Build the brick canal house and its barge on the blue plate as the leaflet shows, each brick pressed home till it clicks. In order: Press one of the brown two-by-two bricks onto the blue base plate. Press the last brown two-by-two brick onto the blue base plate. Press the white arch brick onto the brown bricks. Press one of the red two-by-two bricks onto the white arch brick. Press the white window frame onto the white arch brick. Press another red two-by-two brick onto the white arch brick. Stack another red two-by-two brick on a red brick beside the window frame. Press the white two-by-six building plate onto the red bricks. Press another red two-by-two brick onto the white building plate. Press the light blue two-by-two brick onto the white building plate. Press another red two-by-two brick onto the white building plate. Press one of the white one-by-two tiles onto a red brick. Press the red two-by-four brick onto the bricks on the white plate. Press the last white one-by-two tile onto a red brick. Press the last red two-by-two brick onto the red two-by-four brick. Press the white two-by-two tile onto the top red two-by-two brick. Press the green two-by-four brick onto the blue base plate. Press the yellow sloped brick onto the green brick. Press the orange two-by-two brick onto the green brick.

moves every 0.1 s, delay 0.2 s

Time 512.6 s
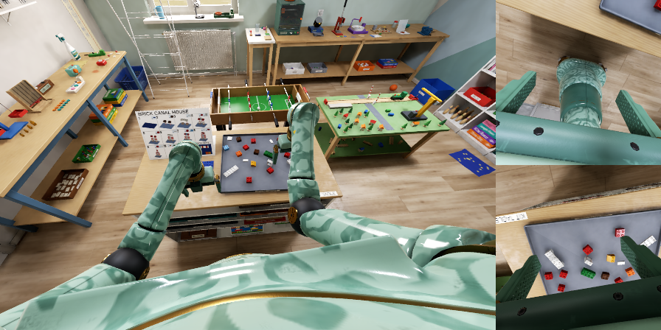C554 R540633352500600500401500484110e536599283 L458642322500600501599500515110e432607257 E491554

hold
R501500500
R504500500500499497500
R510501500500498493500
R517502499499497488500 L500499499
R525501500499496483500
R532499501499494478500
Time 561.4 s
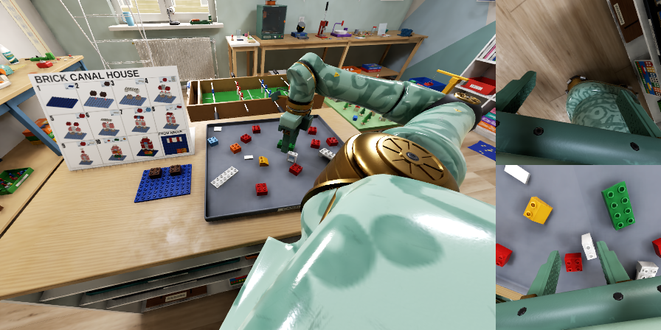C546 R539589356499600500564501577050e602544318 L411643214500600501554499584110e427594143 E442546

R564509501500514499500e519501454
R562513501500512499500e514501459
R550520499500508499500e509503468
R534523499500504499500e504507480
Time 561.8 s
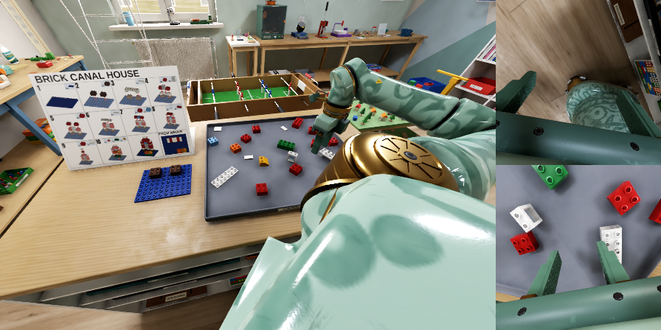C546 R566593357499600500578501563050e610545299 L411643215500600501554499584110e426594143 E442546

R518515500500502499500
R507505500
hold
hold
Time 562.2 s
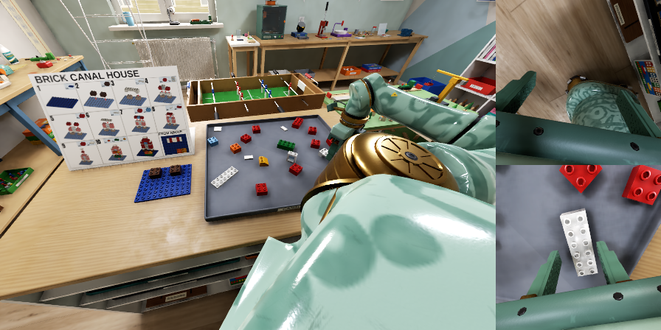C546 R575599357499600500580501560050e611547293 L411643214500600501554499584110e426594143 E442546

R501508502
R501515503
R501513502
R501506500500500499469
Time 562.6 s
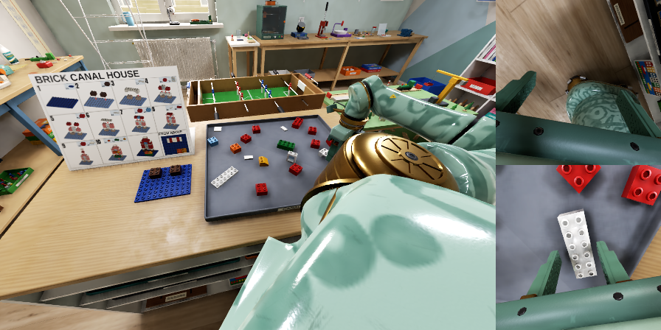C546 R575602357500600500580500560050e611548294 L411643214500600501554500584110e426594143 E442546

R501502500
hold
hold
hold
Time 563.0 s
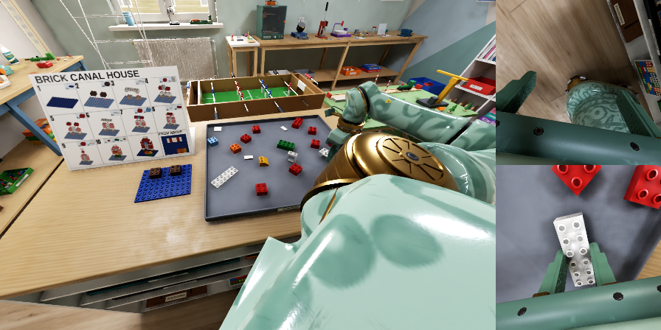C546 R575604358501600500580500560030e611548294 L411643214500600501554499584110e426594143 E442546

hold
R498484500
R492468500500499500500e500489505
R472465500500496500500
R451472501500492500500
R438482501499488500500e486495544
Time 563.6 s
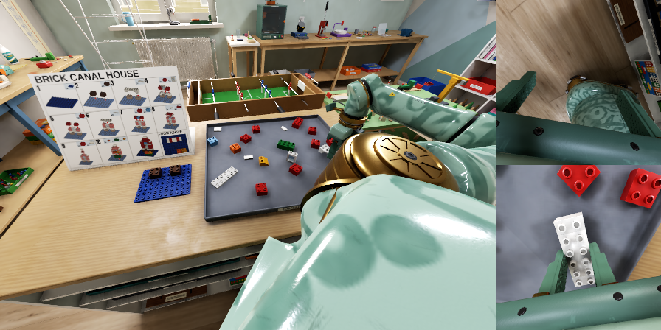C546 R573595358501600500579499561030e611544297 L412643214500600501554499584110e426594143 E442546

R434488499499485501500e481498548
R434493498500484501500e476500549
R435496497500484501500e469500550
R433497497500484501500e464498551
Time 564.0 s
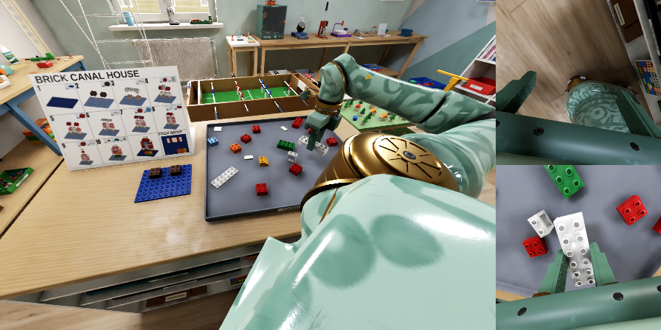C546 R547589357501600500567500574030e603543317 L411643214500600501554500584110e426594143 E442546

R433498496500484501500e457496550
R434499495500483501500
R434501494500483501500
R434501494500484501500
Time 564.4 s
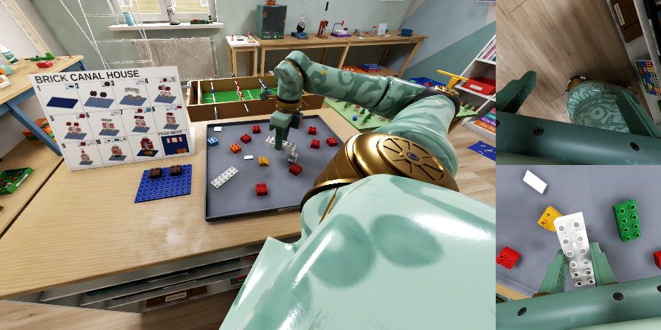C546 R519588356501600500548500588030e585541338 L411643214500600501554500584110e426594143 E442546

R434501493501484501500
R434502492500483501500
R433503491500483501500
R434504490500484501500
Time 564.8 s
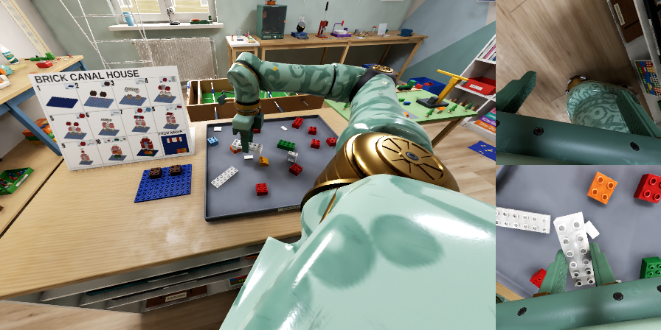C546 R491589353501600500525500597030e561537352 L412643214500600501554500584110e426594143 E442546

R434505489501484501500e434494508
R434505488501484501500e434493502
R434505487500483502500e436497497
R436506487500485502500
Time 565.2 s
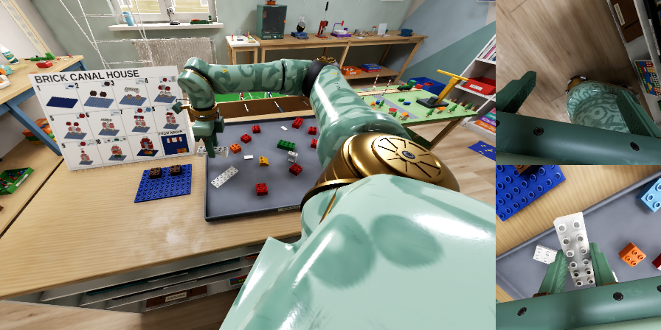C546 R464592348501600500502500600030e532534356 L411643215500600501554500584110e427594143 E442546

R438508487500487501500
R447509488501491501500
R461511491
R479510496
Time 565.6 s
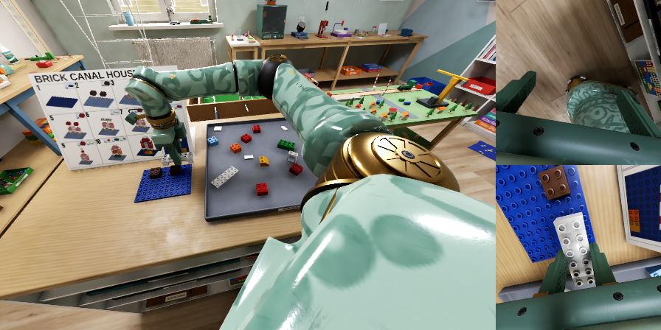C546 R438594342501600499481501598030e507535351 L412643214500600501554500584110e427594143 E442546

R493509500500499501500
R500505501
hold
R500501500
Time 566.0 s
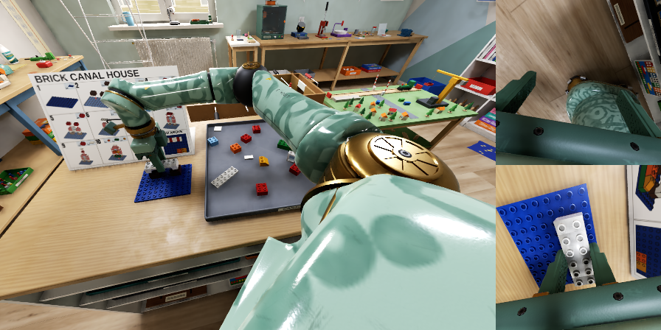C546 R430599340500600499479501598030e502537349 L412643214500600501554500584110e427594143 E442546

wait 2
R502500499
R503500498500501500500
R504501498
R503501499
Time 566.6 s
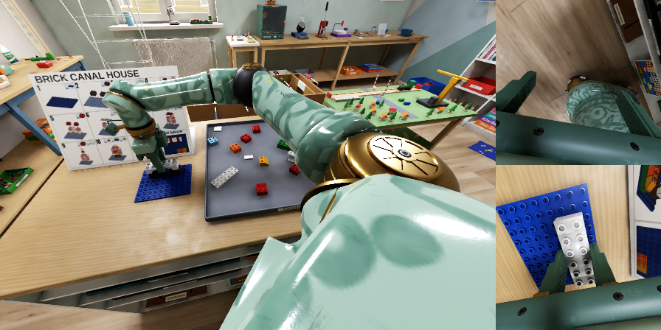C546 R430599340500600500479501598030e503537349 L412643214500600501554499584110e427594143 E442546

hold
R500501501
R500504501
R500507500
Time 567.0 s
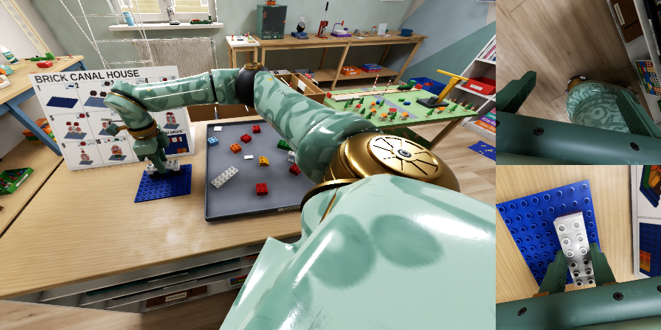C546 R431599340500600499480501598030e503537349 L412643214500600501554499584110e427594143 E442546

R500509500
R500510500
R501509500
hold
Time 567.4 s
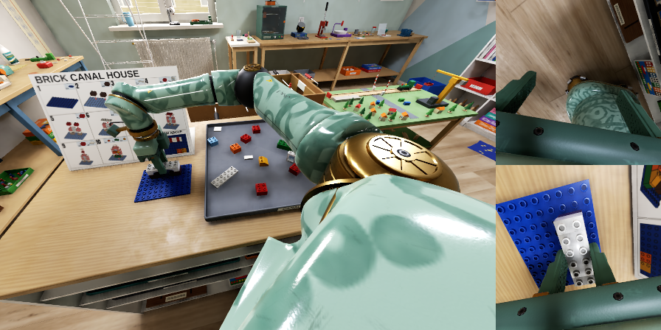C546 R431600340500600499480501598030e503538349 L411643215500600501554499584110e426594143 E442546

R501506500
R501503500
R501502500
hold
hold
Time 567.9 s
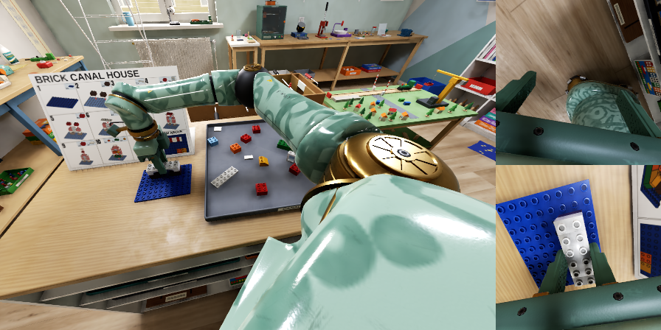C546 R431600340500600499480501598030e503537349 L412643214500600501554499584110e426594143 E442546

R500502500500500500513
R500499500
R500486500
R504471501500501500500
R520471513500506500500
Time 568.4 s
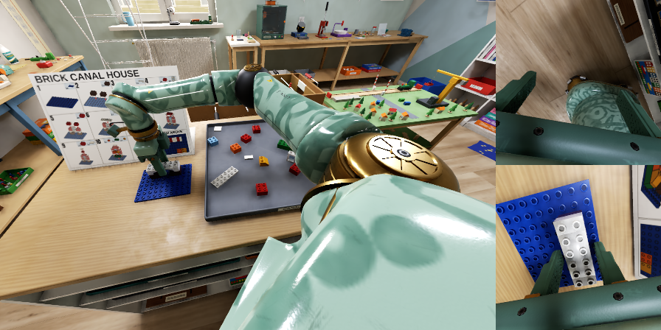C546 R431599340500600499480501598043e503536349 L412643214500600501554500584110e427594143 E442546

R538480526500512500506
R549488534500518500500
R552492535500521500500
R552494535500523499500
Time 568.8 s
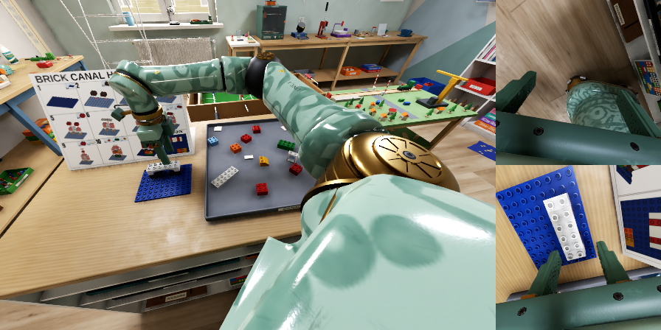C546 R439590346500600500488500599049e512532352 L412643214500600501554499584110e427594143 E442546

R551496535500524499500
R552499535500524499500
R552501535500524500500
R551503535500524500500
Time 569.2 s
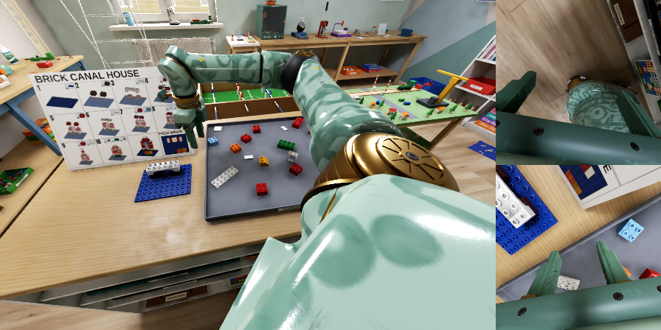C546 R463587362500600500525500597049e538533356 L412643214500600501554499584110e427594143 E442546

R551507535500524499500
R550513534500523499500
R547519532500522499500
R535524523500516499500
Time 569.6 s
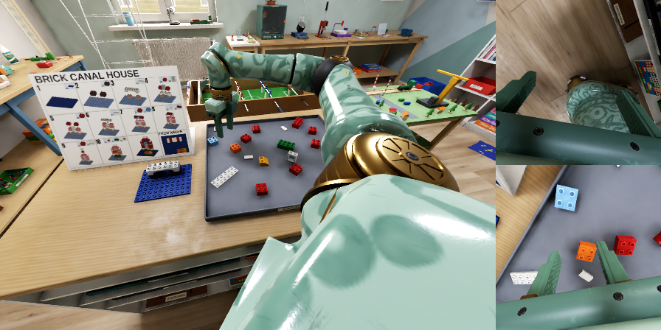C546 R484589377500600500557500582049e555536354 L412643214500600501554499584110e426594143 E442546

R521526514500509500500
R510517507501504500500
hold
hold
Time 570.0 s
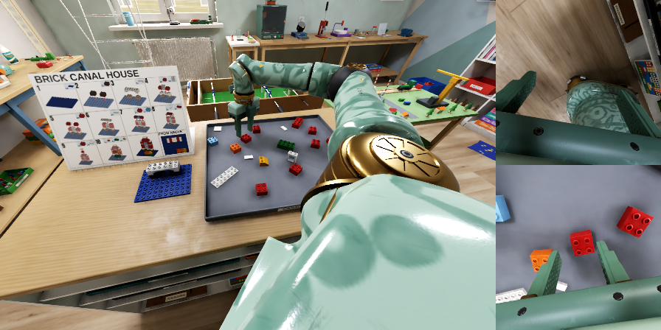C546 R497599386500600499572501569049e561538352 L412643214500600501554499584110e427594143 E442546

hold
R499508498500499500500
R499516498500498500500
R499514498
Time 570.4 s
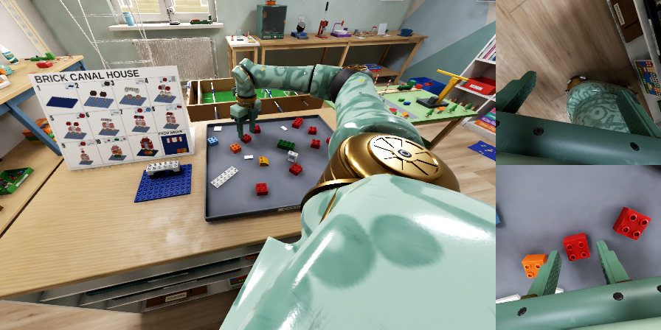C546 R497599387500600500572500569049e561539352 L412643214500600501554500584110e426594143 E442546

R500506499500499500470
R500501500500500500500
hold
hold
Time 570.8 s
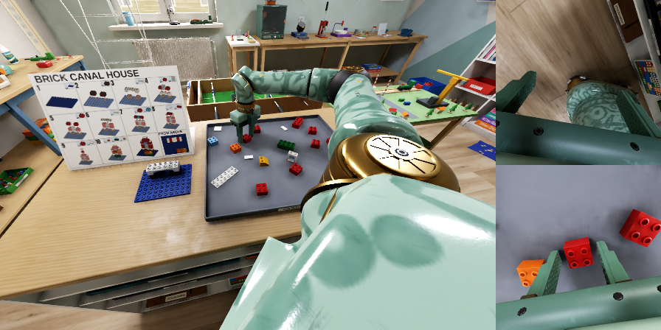C546 R497604386500600500571500570031e561539352 L412643214500600501554499584110e426594143 E442546

hold
hold
R499484498
R494470494500498500500
R479468483500490500500
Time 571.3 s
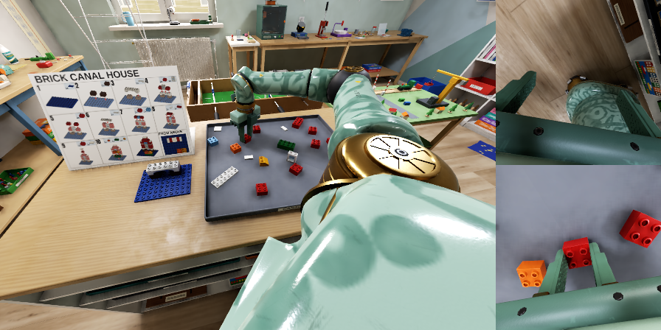C546 R496602386500600500571500570030e561539352 L412643214500600501554500584110e427594143 E442546

R462476471500482500500
R452484465500477500500e469491508
R450489462500474500500
R450492461500473500500
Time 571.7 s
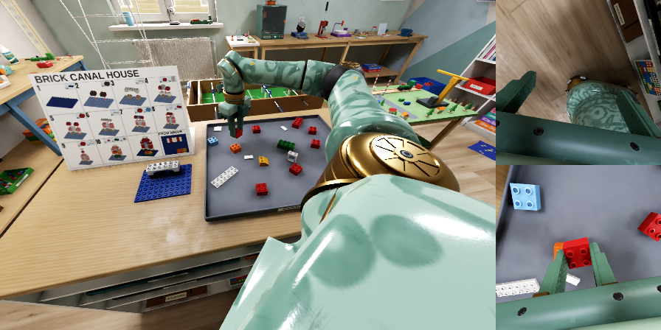C546 R483592376500600500554500584030e553536354 L412643214500600501554500584110e427594143 E442546

R450494461499473500500
R449496462499473500500
R449498462500473501500
R450500462500474501500
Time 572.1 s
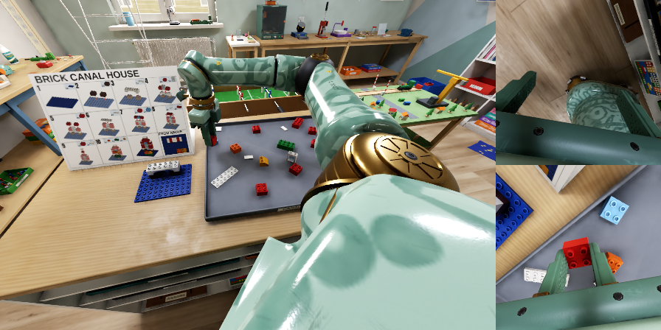C546 R461589359501600500517500599030e534534356 L412643214500600501554500584110e427594143 E442546

R452502464500476501500
R460506470500482501500
R471509478500490501500
R485510488
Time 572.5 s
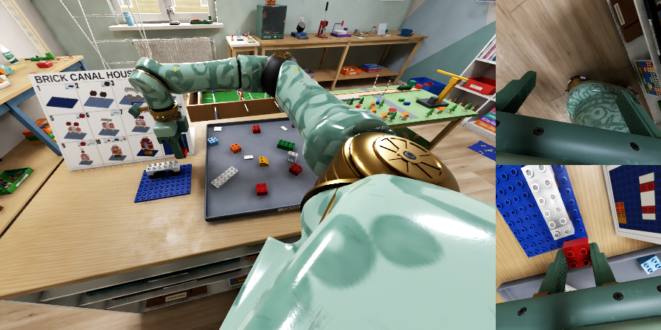C546 R442591344501600500483500599030e514533353 L412643214500600501554500584110e427594143 E442546

R495509496
hold
R501502501500500500500
hold
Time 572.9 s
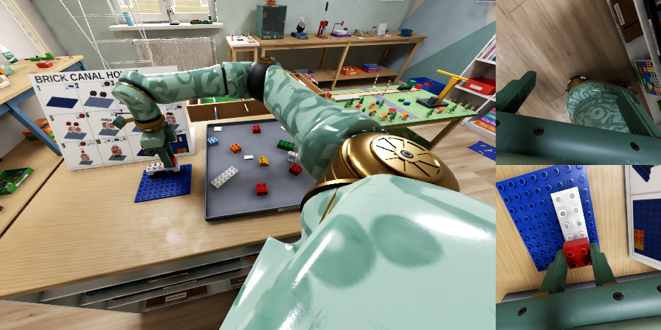C546 R437594341500600500480500598030e510535352 L411643214500600501554500584110e426594143 E442546

hold
R502501502
R504500502500500500500
R504500502
R504501501
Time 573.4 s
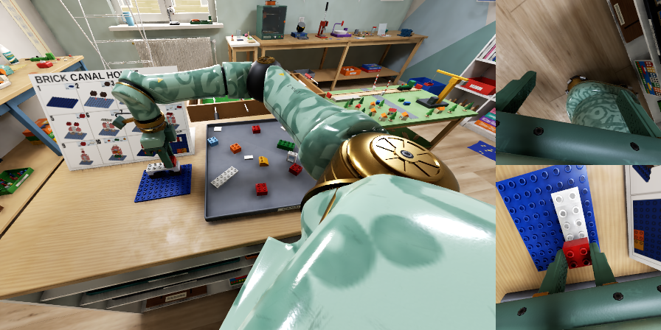C546 R437594341500600500479500598030e510535352 L412643214500600501554499584110e427594143 E442546

R502501501
R500501501
R500503500
R500506500
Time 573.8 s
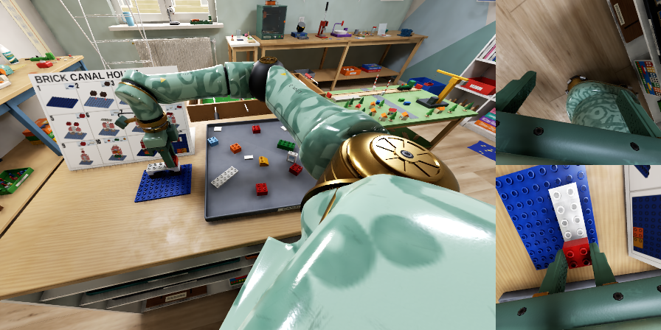C546 R439594342500600500479500598030e511535352 L412643214500600501554499584110e427594143 E442546

R501508500
R501509500
hold
hold
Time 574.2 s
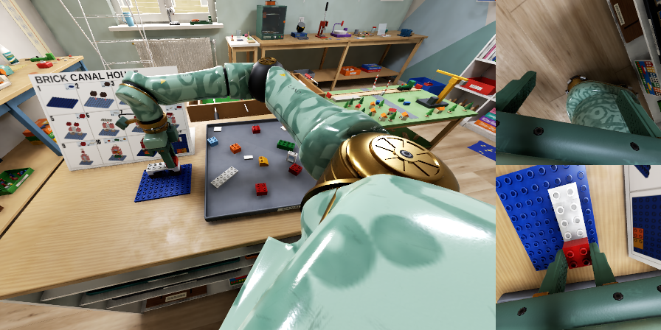C546 R438595342500600500480500598030e511535353 L411643215500600501554499584110e426594144 E442546

R500505500
R500502500
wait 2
R501502499500500500513
R500502499
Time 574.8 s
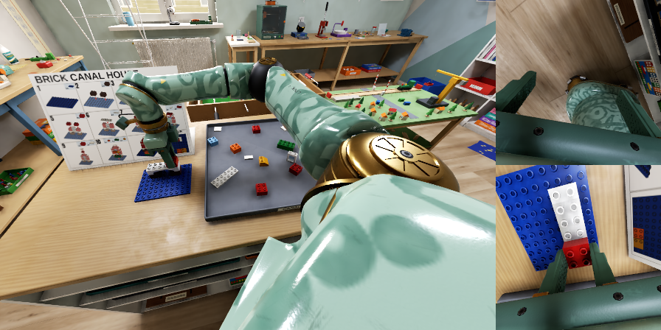C546 R438595342500600500480500598030e511535352 L412643214500600501554499584110e426594143 E442546

hold
hold
R500496500
R501483500
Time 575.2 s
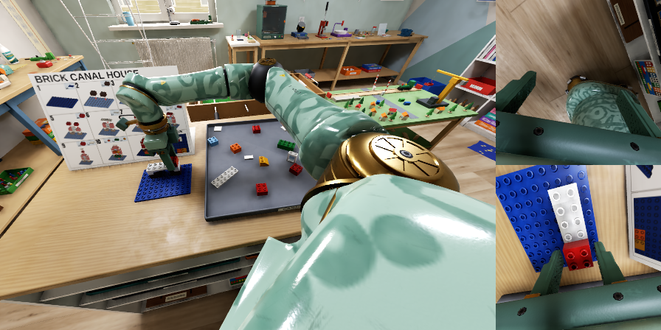C546 R438595342500600500480500598043e511535352 L412643214500600501554499584110e427594143 E442546

R505470500
R526473503500503500500
R549485506500507500490
R562494509499511500500
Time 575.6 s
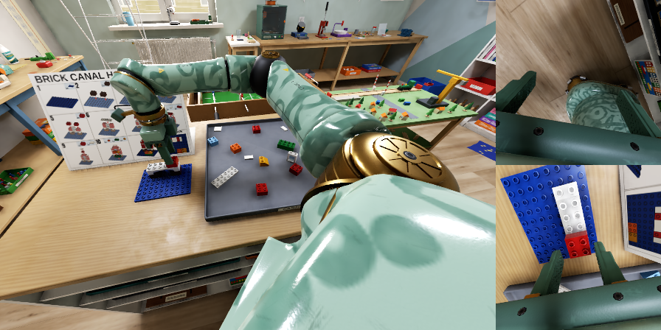C546 R440587342500600500480500598043e512532352 L412643214500600501554499584110e427594143 E442546

R564498509499514499500
R563499509500515499500
R564500509500516499500
R565501509499516499500
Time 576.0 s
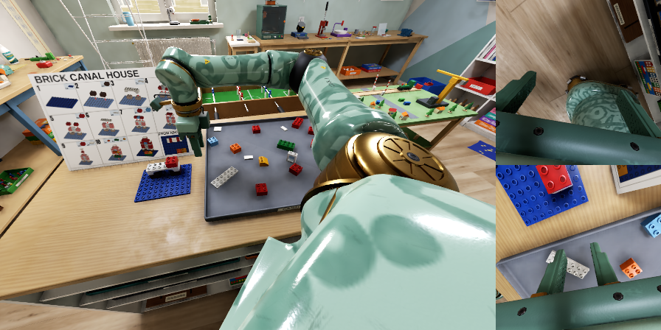C546 R468585346500600500499500600033e541532356 L412643214500600501554499584110e427594143 E442546

R564502508499515499500
R563503508500515499500
R564504509500515499500
R564505509500516499500
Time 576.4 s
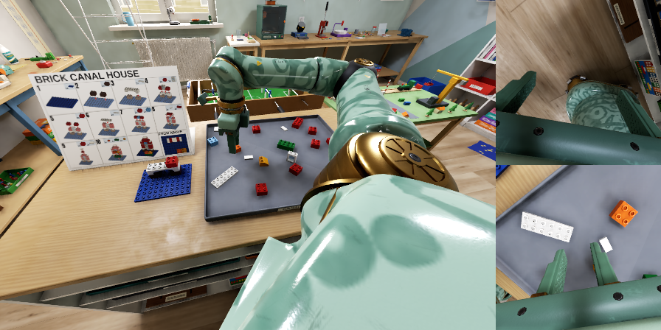C546 R495585350500600500521500598033e568537349 L412643214500600501554499584110e427594143 E442546

R563506509500516499500e553516463
R562509508500515499500e548515458
R561512508499513500500e542513456
R550516507500510499500e531509463
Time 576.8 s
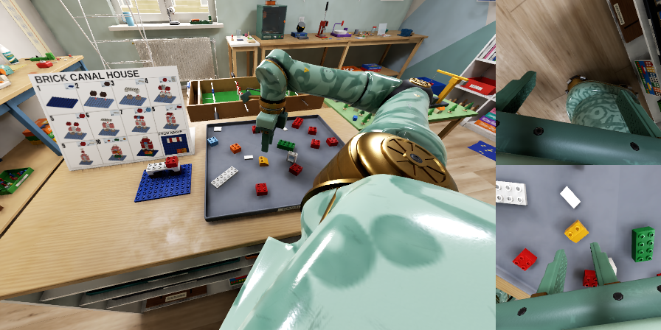C546 R521588354499600500543500590033e590543333 L412643214500600501554499584110e426594143 E442546

R537518505500506499500
R519512502
R507504501
hold
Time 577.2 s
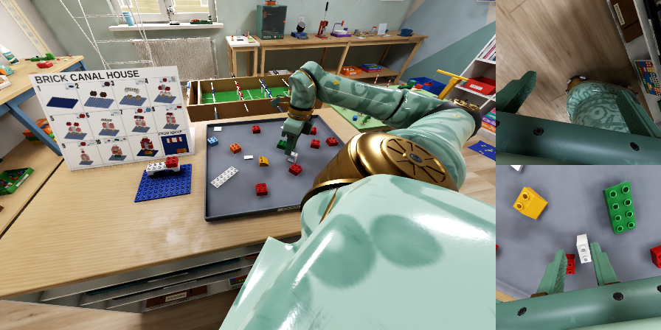C546 R536594356500600500551501586033e599546322 L411643214500600501554499584110e426594143 E442546

hold
R501508501
R501516501500499500500
R501519501
R501517500
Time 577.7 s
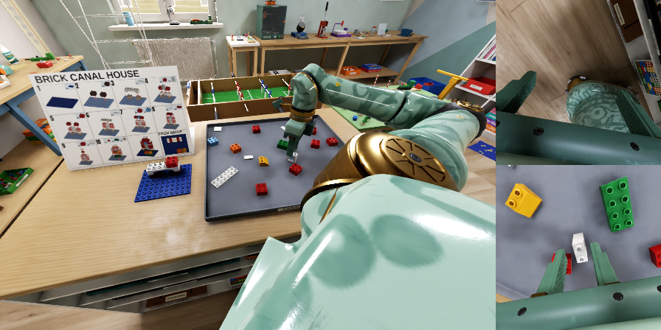C546 R537596357500600500551500586033e600546321 L412643214500600501554499584110e426594143 E442546

R500511500
R500505500501500500473
hold
hold
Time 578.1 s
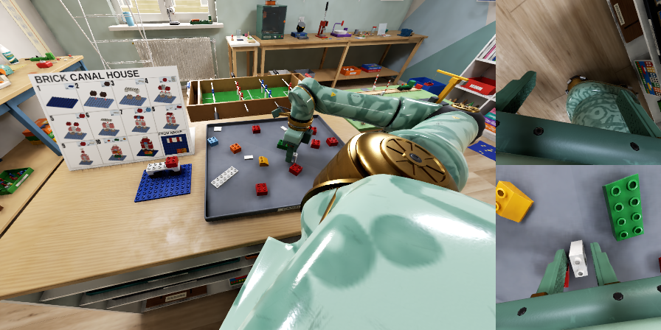C546 R537602357500600500550500587033e600547321 L412643214500600501554500584110e426594143 E442546

hold
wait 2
R491489498e495501507
R479478496500498500500e489498516
R462475494500494500500e476493531
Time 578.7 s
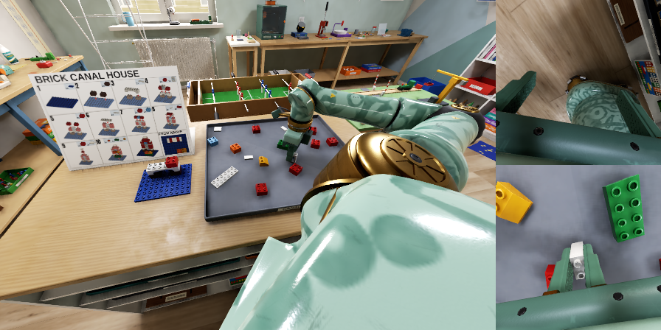C546 R537603357500600500550500587015e600547321 L412643214500600501554500584110e426594143 E442546

R448478491499490500500e466490541
R440481490499488500500e456487545
R438484489500487500500
R438486489500486501500
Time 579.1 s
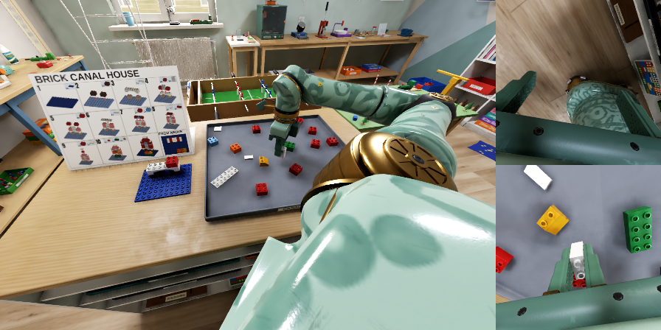C546 R519593354501600500541500591015e586543337 L411643214500600501554500584110e426594143 E442546

R437486489500486501500
R437488489500486501500
R437489489500486501500
R437489489500487501500e436481514
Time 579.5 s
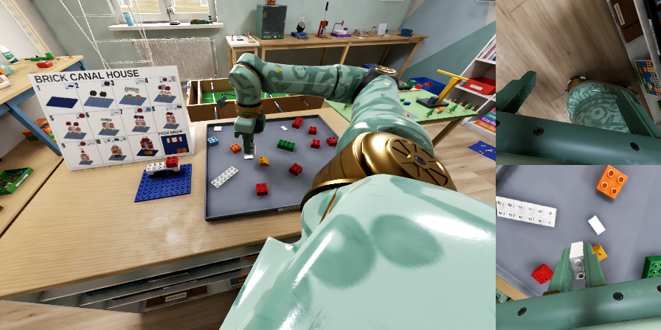C546 R493587349501600500522500597015e562535351 L412643214500600501554500584110e426594143 E442546

R437490489500487501500
R437490489500486501500
R437492489500486501500
R436492489500487501500
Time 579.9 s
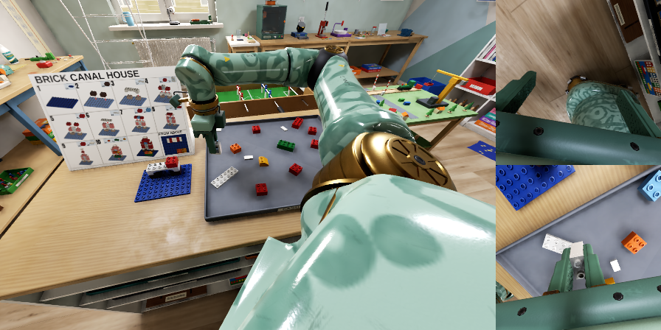C546 R466583344501600500503500600015e535528356 L411643215500600501554500584110e427594143 E442546

R437494489500487502500
R439500490500490502500
R446508492500493501500
R467522495
